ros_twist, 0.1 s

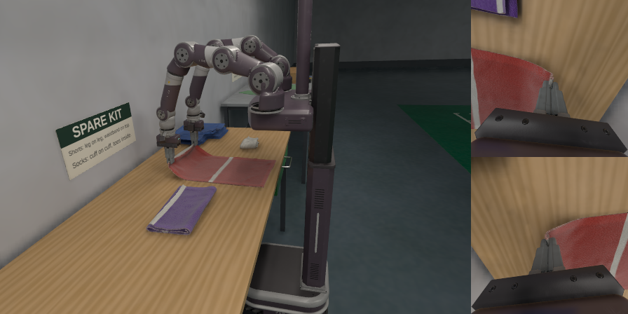R 493 -129 882, 5 1 -100, -100 0 -5, 5. L 515 116 884, 5 -1 -100, 100 1 5, 5. Base. Camera -101 1258 1401, 24 -89 -38, -97 -24 -5

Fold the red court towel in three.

right_twist: {linear: {x: -0.032, y: 0.001, z: 0.052}, angular: {x: -0.03, y: -0.09, z: 0.01}}
right_gripper: {position: 0.004}
left_twist: {linear: {x: -0.034, y: 0.004, z: 0.045}, angular: {x: -0.08, y: -0.10, z: 0.00}}
left_gripper: {position: 0.004}
cmd_vel: {linear: {x: 0.000, y: 0.000}, angular: {z: 0.00}}
